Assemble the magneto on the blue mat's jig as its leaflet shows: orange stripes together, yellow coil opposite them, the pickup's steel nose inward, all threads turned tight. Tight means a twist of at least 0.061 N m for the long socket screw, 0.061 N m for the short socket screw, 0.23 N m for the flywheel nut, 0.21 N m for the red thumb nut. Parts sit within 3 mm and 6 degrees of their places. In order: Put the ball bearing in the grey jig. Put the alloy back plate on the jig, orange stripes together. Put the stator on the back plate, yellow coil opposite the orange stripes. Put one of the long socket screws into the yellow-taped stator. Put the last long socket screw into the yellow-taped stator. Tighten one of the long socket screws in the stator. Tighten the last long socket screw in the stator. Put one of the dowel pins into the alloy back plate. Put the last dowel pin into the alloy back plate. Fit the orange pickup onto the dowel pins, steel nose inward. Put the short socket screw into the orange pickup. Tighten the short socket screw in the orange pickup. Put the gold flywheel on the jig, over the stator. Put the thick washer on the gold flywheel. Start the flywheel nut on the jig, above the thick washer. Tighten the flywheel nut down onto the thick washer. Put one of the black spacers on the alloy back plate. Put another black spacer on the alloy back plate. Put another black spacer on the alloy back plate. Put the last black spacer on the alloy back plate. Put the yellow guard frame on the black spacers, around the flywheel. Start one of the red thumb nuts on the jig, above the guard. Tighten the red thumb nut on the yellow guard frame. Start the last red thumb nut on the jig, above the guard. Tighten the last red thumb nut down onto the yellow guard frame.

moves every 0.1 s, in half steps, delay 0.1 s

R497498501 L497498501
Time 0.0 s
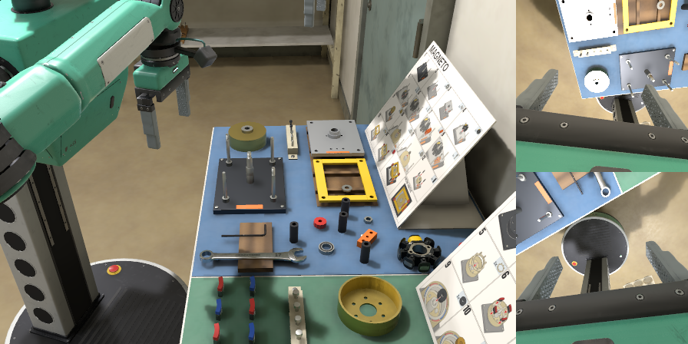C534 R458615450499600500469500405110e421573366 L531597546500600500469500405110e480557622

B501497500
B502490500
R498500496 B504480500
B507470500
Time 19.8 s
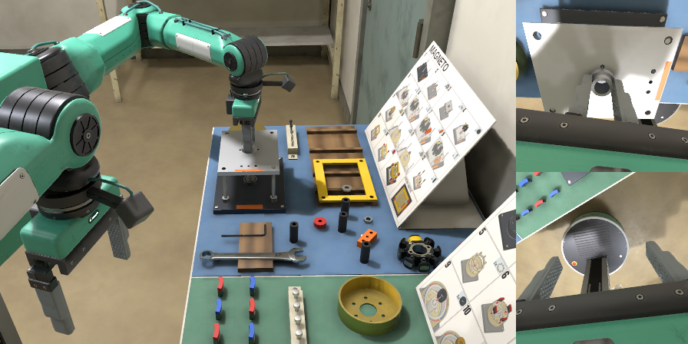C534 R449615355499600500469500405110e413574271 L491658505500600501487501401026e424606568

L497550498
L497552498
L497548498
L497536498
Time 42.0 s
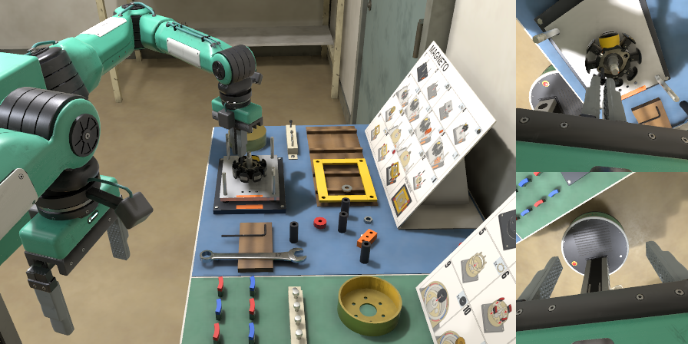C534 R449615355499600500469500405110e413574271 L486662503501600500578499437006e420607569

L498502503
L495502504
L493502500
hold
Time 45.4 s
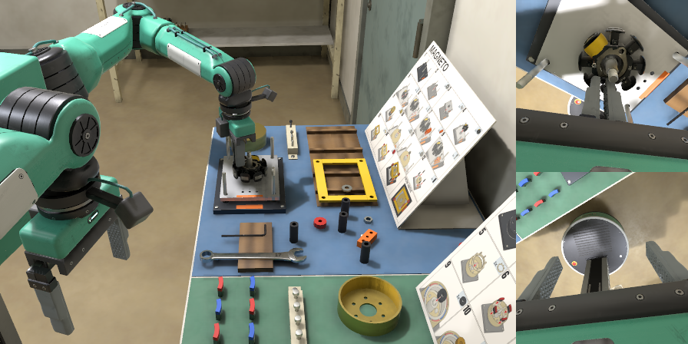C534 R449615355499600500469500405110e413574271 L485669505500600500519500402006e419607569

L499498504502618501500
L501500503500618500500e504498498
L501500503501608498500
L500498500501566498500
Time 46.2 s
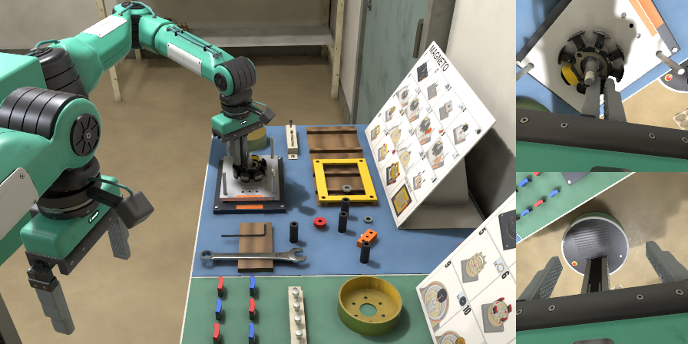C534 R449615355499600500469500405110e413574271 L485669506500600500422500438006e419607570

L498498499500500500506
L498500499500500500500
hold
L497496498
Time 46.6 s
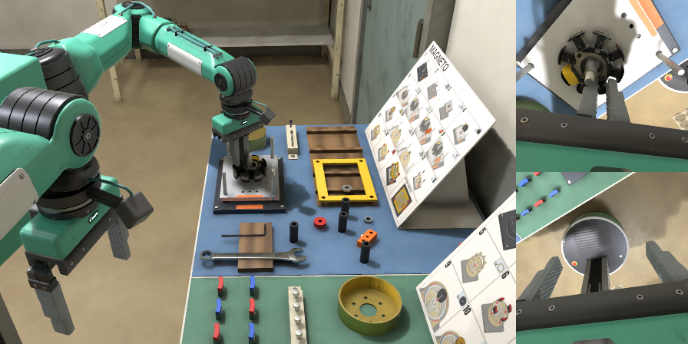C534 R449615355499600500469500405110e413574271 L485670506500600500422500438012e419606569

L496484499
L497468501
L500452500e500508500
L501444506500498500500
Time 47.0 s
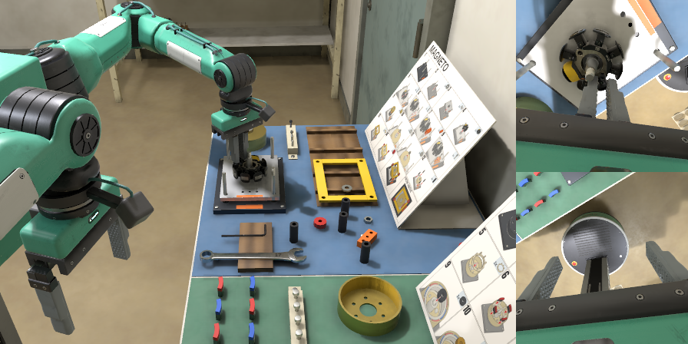C534 R449615355499600500469500405110e413574271 L485665506500600500422500437012e418607570

L513452528500488500500
L529464553500476500503
L545474581500466500500
L557482598500458500500e498508499
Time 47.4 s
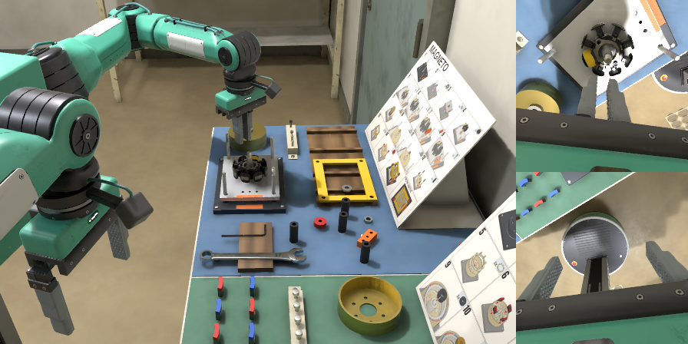C534 R449615355499600500469500405110e413574271 L489656512500600500428500430015e417608570

L561488606501454498500
L562494609503454499500
L561500611503454499500
L562506609501452498500
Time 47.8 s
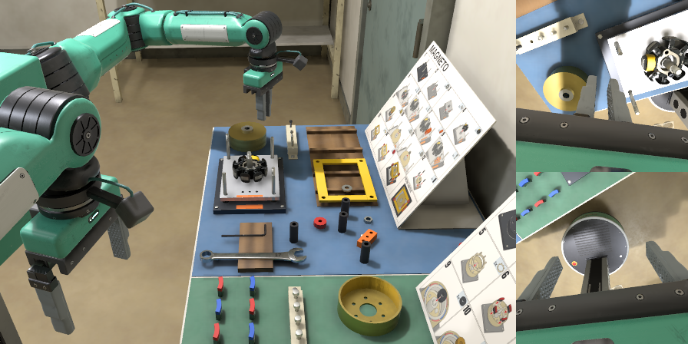C534 R449615355499600500469500405110e413574271 L504654538499600499459499409015e418608570

L560520608501454498500
L557534601503458499500
L546552582503466499500
L533562556501476498500
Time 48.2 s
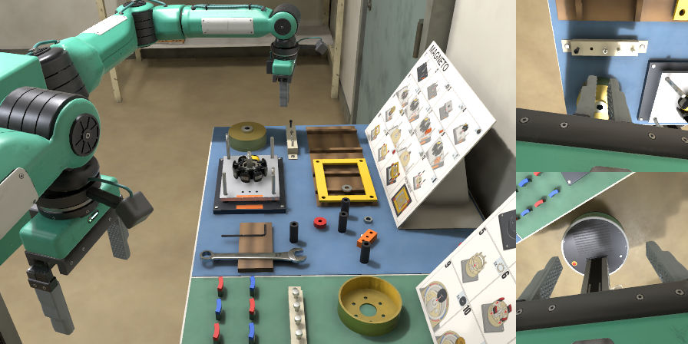C534 R449615355499600500469500405110e413574271 L516660561499600499491499400015e425604568

L516554530501486498500
L505536511
L500516500
hold
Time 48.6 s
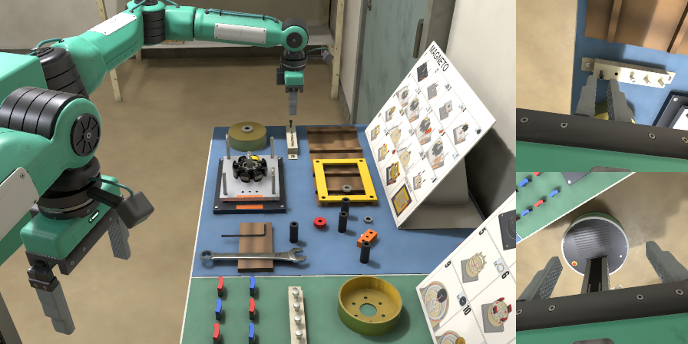C534 R449615355499600500469500405110e413574271 L520670568499600499500499400015e428604568

L497498498501500498500
hold
hold
L498508499
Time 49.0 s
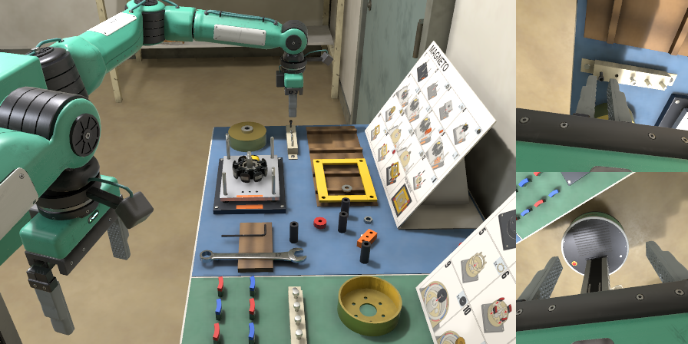C534 R449615355499600500469500405110e413574271 L519671568500600500500500400015e427604568

L499520502
L497524501
L498522499
L498512499
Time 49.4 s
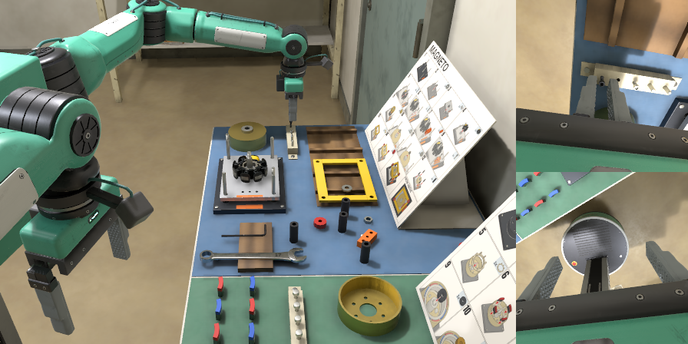C534 R449615355499600500469500405110e413574271 L520675568500600500500500400015e428604567

hold
hold
L496496499500500500485
hold
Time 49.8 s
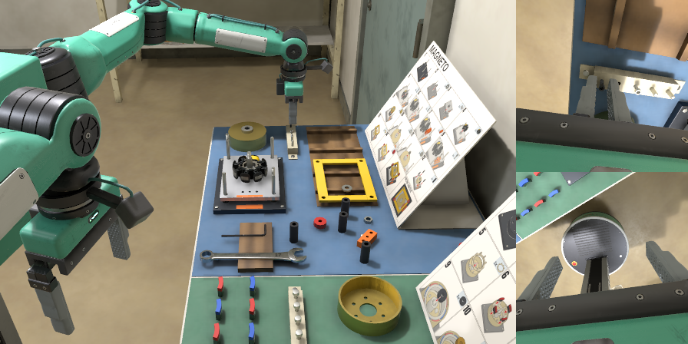C534 R449615355499600500469500405110e413574271 L520677568500600500500500400015e429603567

hold
hold
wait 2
L498482499e501506498
L499464497e498506499
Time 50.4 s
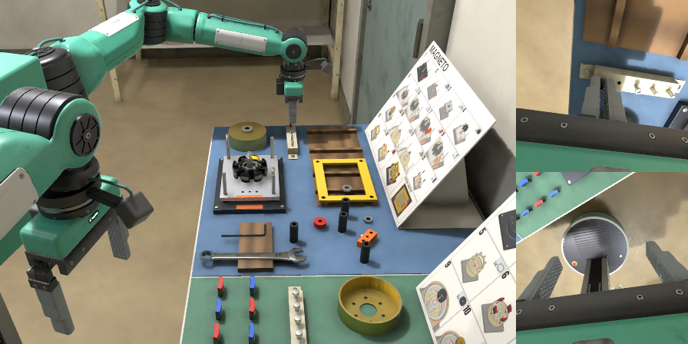C534 R449615355499600500469500405110e413574271 L520676568500600500500500400007e428604567

L496436492501496498500e492504502
L489412481500492500500e492504502
L477408451500480500500
L467418420502468501500
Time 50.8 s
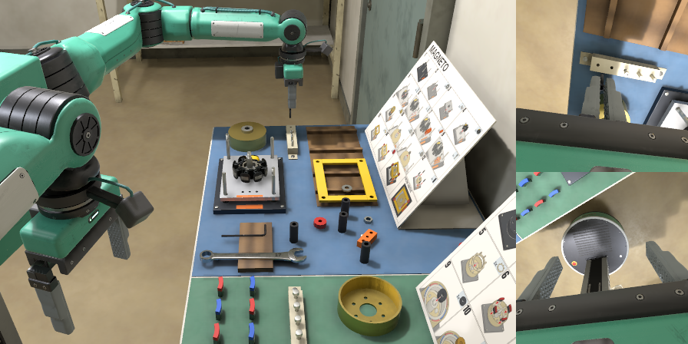C534 R449615355499600500469500405110e413574271 L518659562501600500508500400007e425606568

L458442397502458501500
L454466385499452502500
L452484378497450501500
L449496374497450501500e507502497
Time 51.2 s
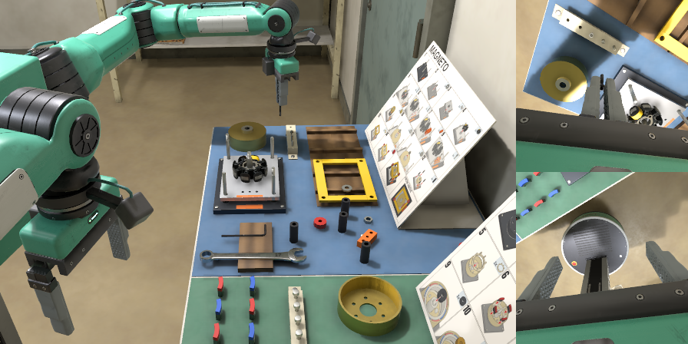C534 R449615355499600500469500405110e413574271 L509651538500600501541501409007e422606569

L449506374497450501500e515500496
L453514377497450501500e522492496
L457528392497456501500e526488493
L464538413497466501500e527490492
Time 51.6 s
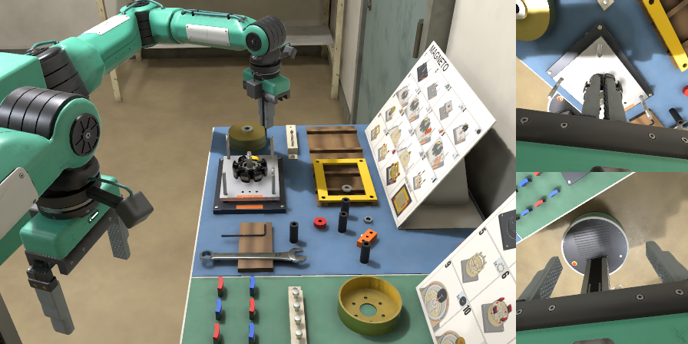C534 R449615355499600500469500405110e413574271 L501653515500600501568500427006e424606568

L476538446497478501500
L488532475
L494518491500498500500
hold
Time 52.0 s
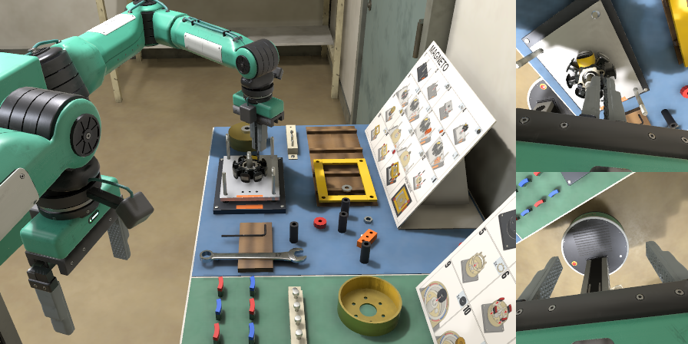C534 R449615355499600500469500405110e413574271 L497661506500600500578500437006e428604567

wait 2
L498498499
L498502499
L498508499
L498510499
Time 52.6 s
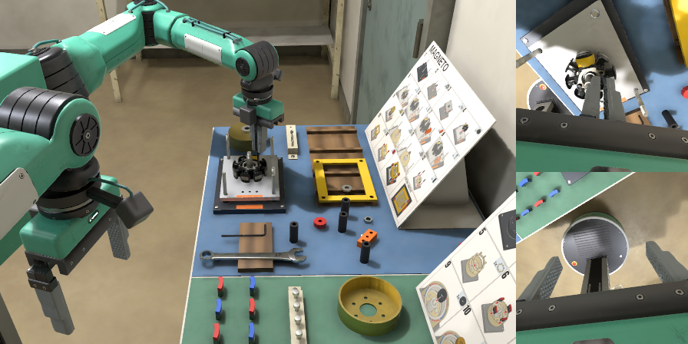C534 R449615355499600500469500405110e413574271 L497661506500600500578500437006e428604567

hold
hold
hold
L498506499
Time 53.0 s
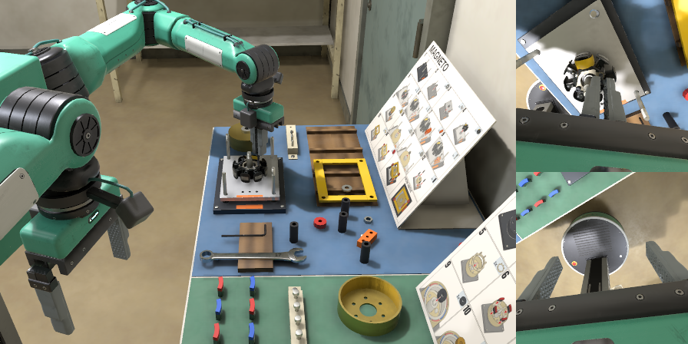C534 R449615355499600500469500405110e413574271 L497663506500600500578500437006e428604567

L498516499
L496522499
L496524499
L498520499
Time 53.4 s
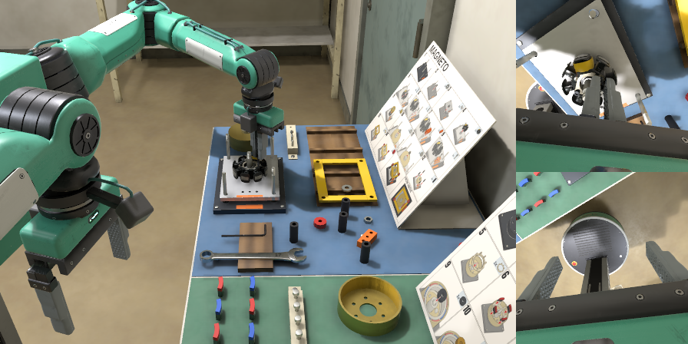C534 R449615355499600500469500405110e413574271 L497667506500600500578500437006e429604567

L498514499
hold
hold
hold
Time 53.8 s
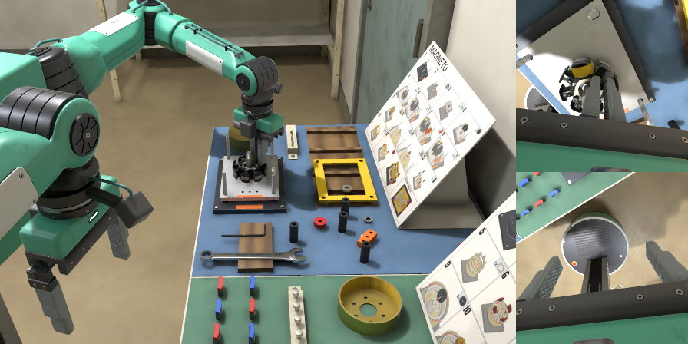C534 R449615355499600500469500405110e413574271 L497669506500600500578500437006e429604567

L499500497500548500500
L501500496500598500500
L499500494500616500500
L499500494500618500500
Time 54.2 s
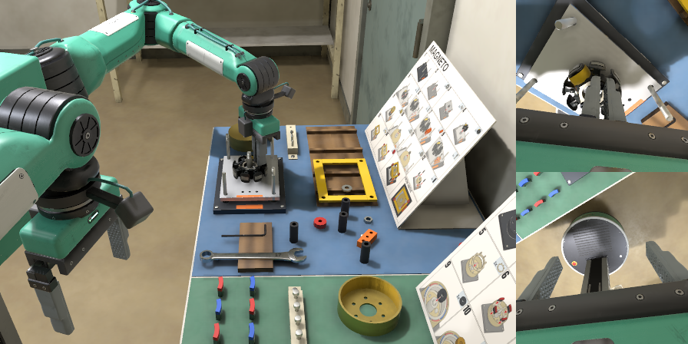C534 R449615355499600500469500405110e413574271 L497669505500600500540500409006e429603567

L497500493500618500500
L496500495500618500500
L496500495502618501500e504504498
L495500497502602501510
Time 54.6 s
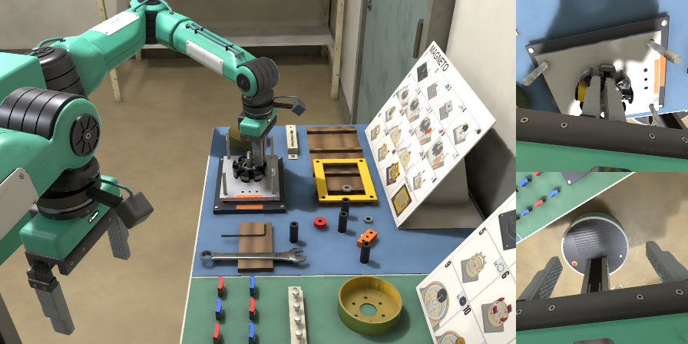C534 R449615355499600500469500405110e413574271 L497669504500600500454500411006e430603567

L498500499500520500506
L500500500500430500500
L499496502500390500500
L498496503500384500500
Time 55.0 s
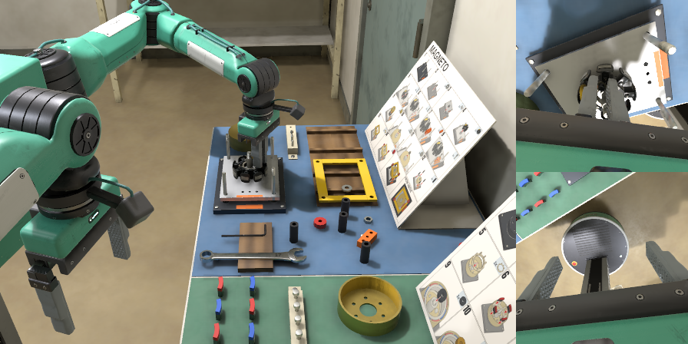C534 R449615355499600500469500405110e413574271 L498670505500600500470500405012e430603567

L498498503501384498500
L498498503501384498500
Re503502499 L496496502498382499500e497506501
L496496502498398499488
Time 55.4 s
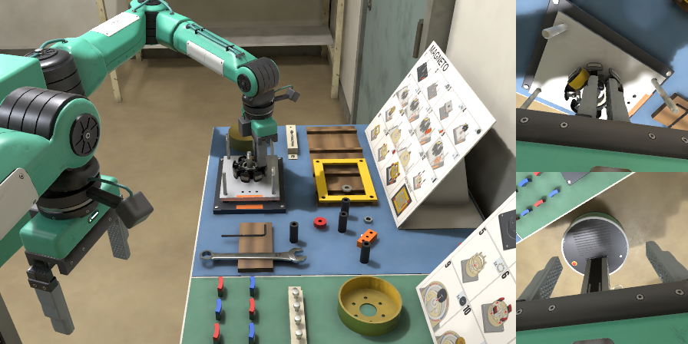C534 R449615355499600500469500405110e413574271 L497670505500600501546501411012e430603567

L498496499500482500500
L497500498500570500500
L499500494500610500500
L497500493502618501500
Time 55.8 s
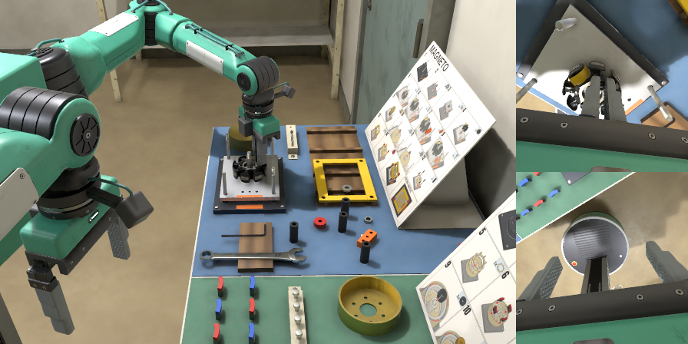C534 R449615355499600500469500405110e413574271 L498669505500600500530500405007e429603567

L496500495500618500500
L496500495500620500500
L496500495502620501500
L495500497502602501510
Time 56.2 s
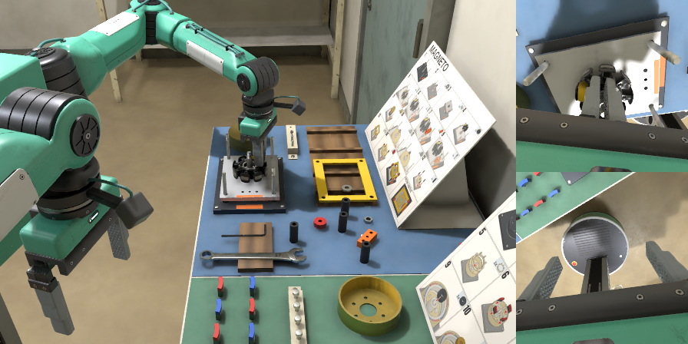C534 R449615355499600500469500405110e413574271 L497669504500600500444500417007e430603567

L496500499500518500506
L499500502500430500500e501506498
L498500503500390500500
L498500503501382498500
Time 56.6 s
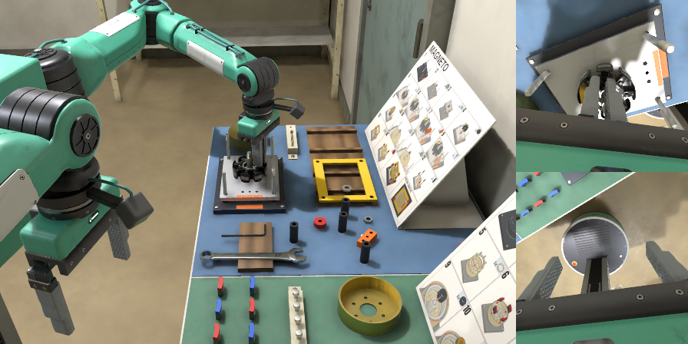C534 R449615355499600500469500405110e413575271 L497670505500600500470500405013e430604567

L498498503501382498500
L499498502500384500500
L496498502500384500500
L496498502500400500487
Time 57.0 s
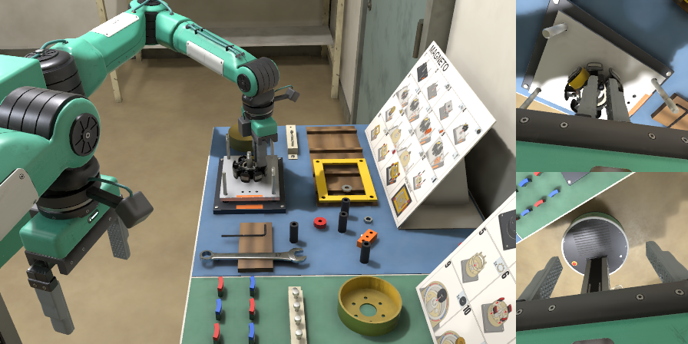C534 R449615355499600500469500405110e413575271 L497670505500600501546501411013e430603567

L497496501498482499500
L499496497498570499500
Re501502498 L501496496500610500500e507506497
L499496494500616500500
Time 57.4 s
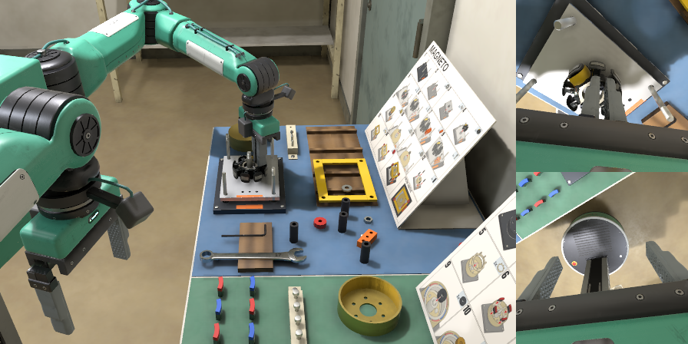C534 R449615355499600500469500405110e413575271 L497670505500600500530500404007e429604567

L499496494501616498500
L496496495501618498500
L496496495500618500500
L496496495502600501510
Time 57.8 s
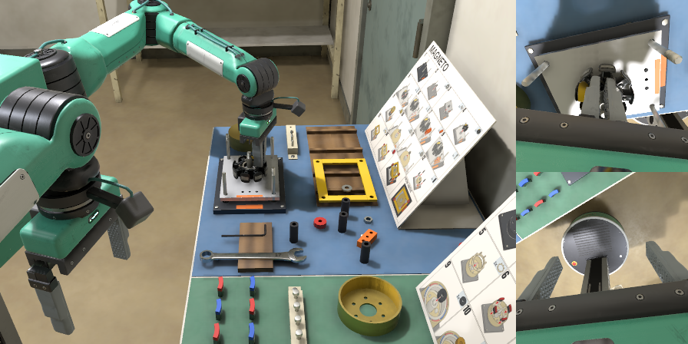C534 R449615355499600500469500405110e413575271 L497670504500600500444500417007e430603567

L498496499500518500506
L499498502500430500500
L499498502500390500500
L499498502500382500500
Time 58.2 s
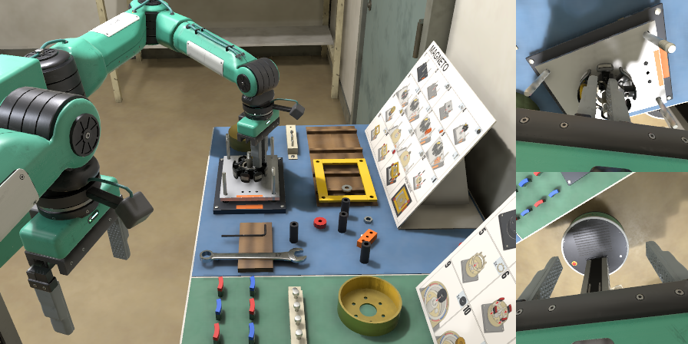C534 R449615355499600500469500405110e413575271 L497670505500600500459500409013e430603567

L498498503500382500500
Re503502499 L498498503500384500500e497508501
Re500494500 L496498502501384498500
L496496502501390498487
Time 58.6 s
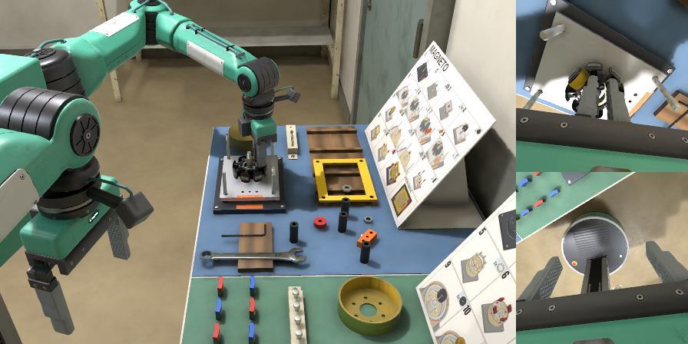C534 R449615355499600500469500405110e413575271 L497670505500600500542500409013e430603567

L496498499500478500500
L501498496498570499500
L499498494500610500500
L499500494500618500500
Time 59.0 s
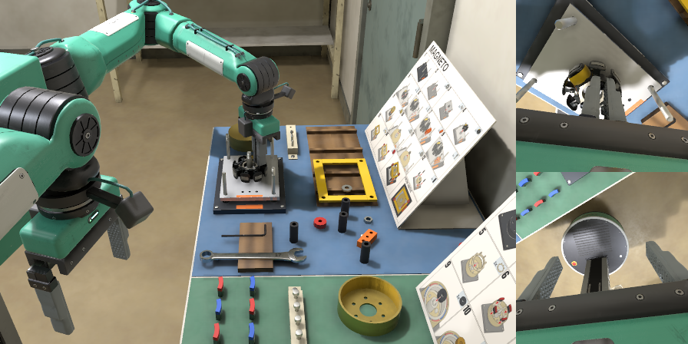C534 R449615355499600500469500405110e413574271 L497669505500600500530500405006e429603567

L499500494500618500500
L497500493500618500500
L496500495500618500500e504504498
L496500495500600500510
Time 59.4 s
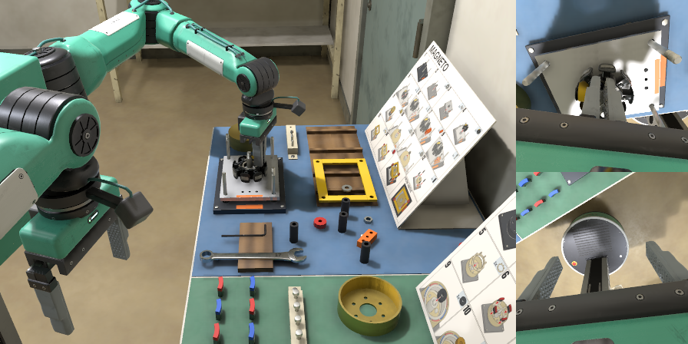C534 R449615355499600500469500405110e413574271 L497669505500600500454500411006e430603567

L498500499500518500506
L499500502500430500500
L499498502500390500500
L499496502500384500500
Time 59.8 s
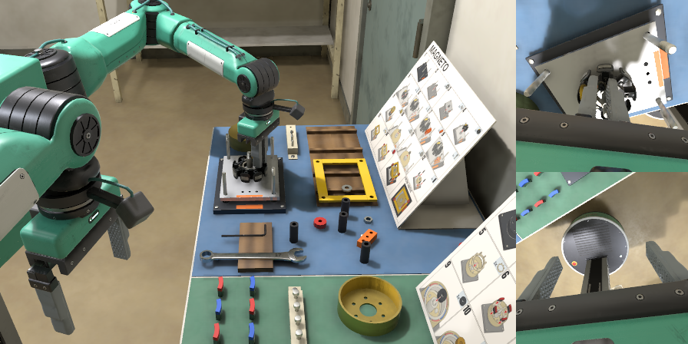C534 R449615355499600500469500405110e413574271 L497670505500600500471500404012e430603567

L498496503500384500500
L498498503500384500500
Re501502498 L496498502501384498500e497508501
L496498502501400498488
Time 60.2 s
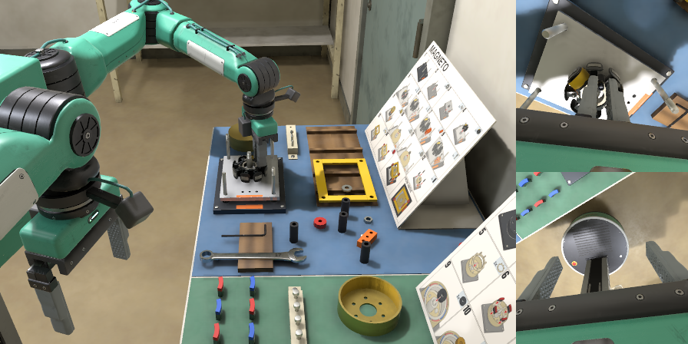C534 R449615355499600500469500405110e413574271 L497670505499600501554501416012e429604567

L498496499498478499500
L498498496500568500500
L499498494500608500500
L499498494500616500500
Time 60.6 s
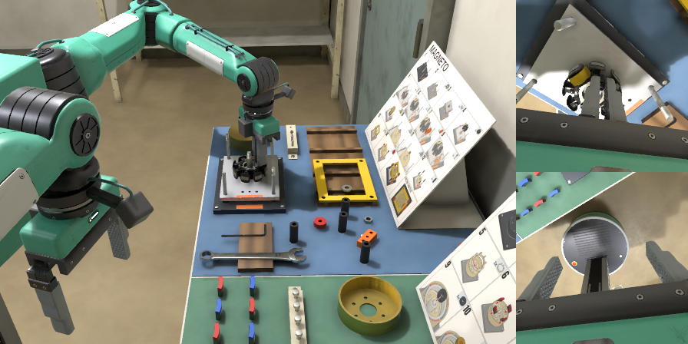C534 R449615355499600500469500405110e413574271 L497670505500600500540500408007e429604567

L497498493500618500500
L496498495500618500500
L496498495500616500500
L495498497500608500500
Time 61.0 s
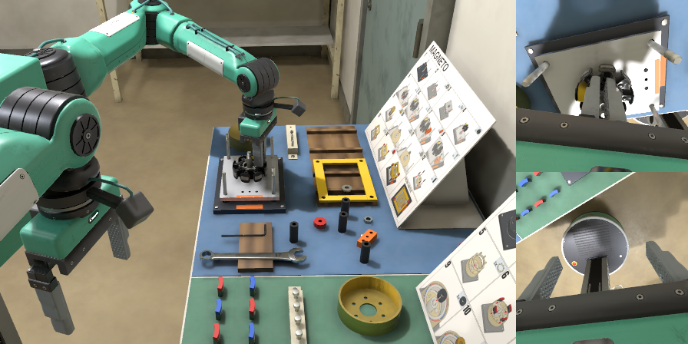C534 R449615355499600500469500405110e413574271 L497670504500600500453500412007e430603567

L497498498500568500500
hold
hold
hold
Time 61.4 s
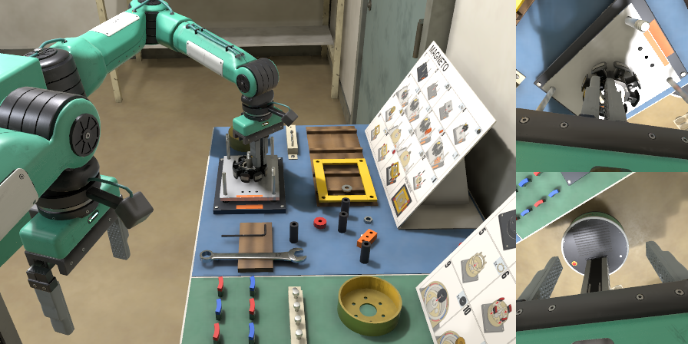C534 R449615355499600500469500405110e413574271 L497670504500600500422500437007e430603567

L499498502501450498510
L501498503500402500506
L499498502500386500500
L499498502500384500500
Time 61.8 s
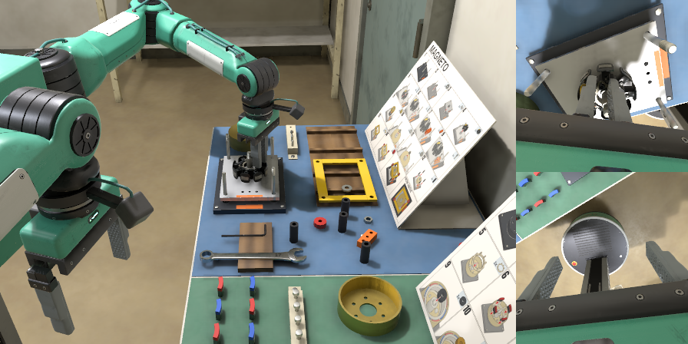C534 R449615355499600500469500405110e413574271 L497670505500600500460500409013e430603567

L498498503500382500500
L498498503500382500500
L496496502500384500500
L494498501500400500487
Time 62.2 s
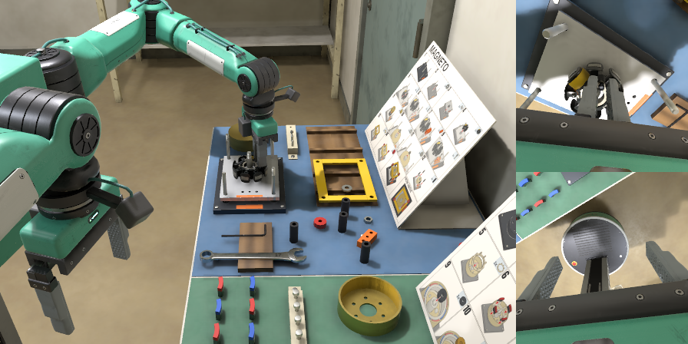C534 R449615355499600500469500405110e413574271 L497670506499600500556501417013e430602567

L498498499500482500500
L499498497500570500500
L501498496501610498500
L499498494500618500500e504504498
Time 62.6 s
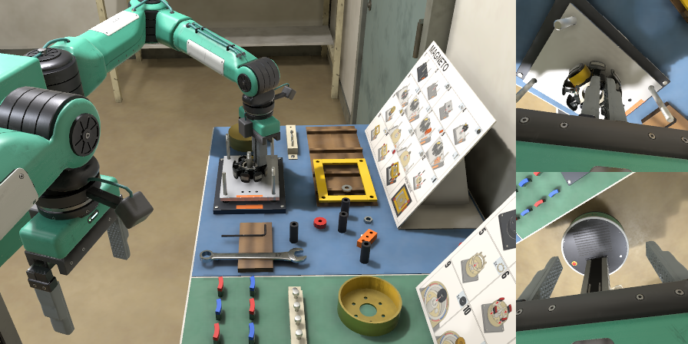C534 R449615355499600500469500405110e413574271 L497670505499600500540501409007e430602567

L499498494500618500500
L498498496500616500500
L496498495500616500500
L496498495500600500510
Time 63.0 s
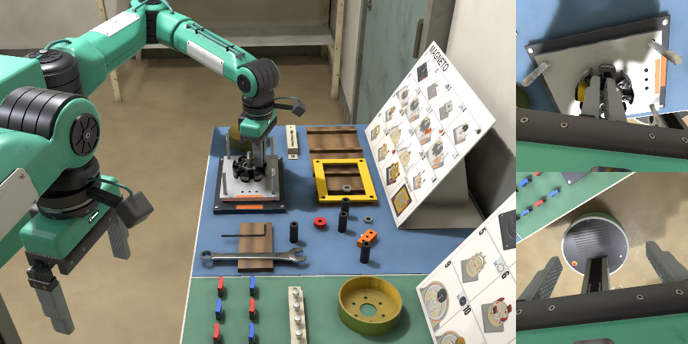C534 R449615355499600500469500405110e413574271 L497670505500600500454500411007e430603567

L498498499500518500506
L499498502500430500500
L499496502500390500500
L499498502501384498500
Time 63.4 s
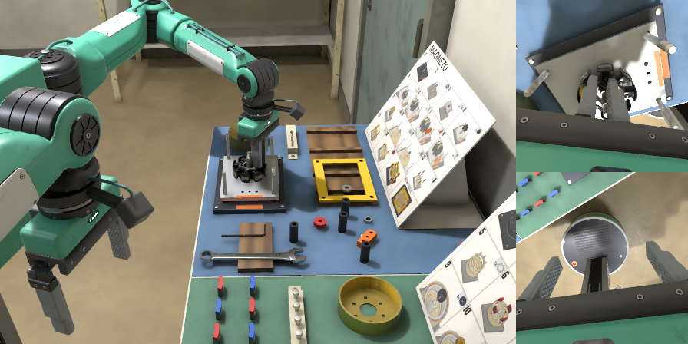C534 R449615355499600500469500405110e413574271 L497670505500600500460500409013e430602567

Re501502498 L498498503501384498500e500506500
L498498503498382499500
L498496503498382499500
L493498503500400500487
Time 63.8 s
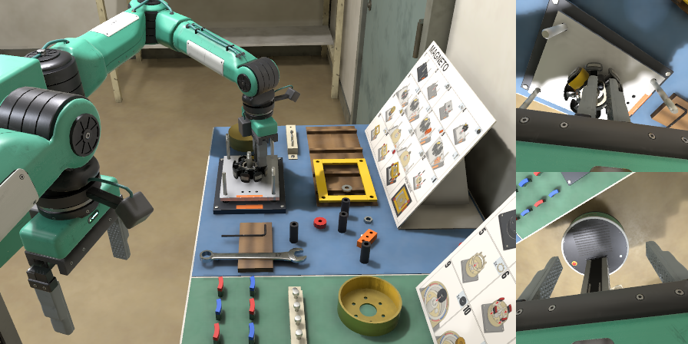C534 R449615355499600500469500405110e413574271 L497670506500600500556500417013e429603567

L497498498500482500500
L499498497500570500500
L501498496500610500500
L499498494500618500500
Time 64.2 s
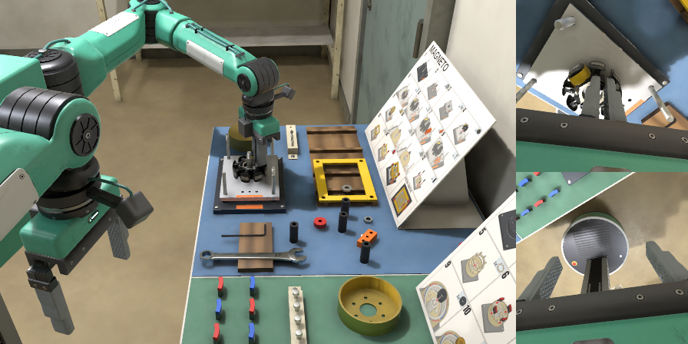C534 R449615355499600500469500405110e413575271 L497670505500600500530500405007e430602567

L499498494500618500500
L496498495500616500500
L496498495500616500500
L496498495500600500510
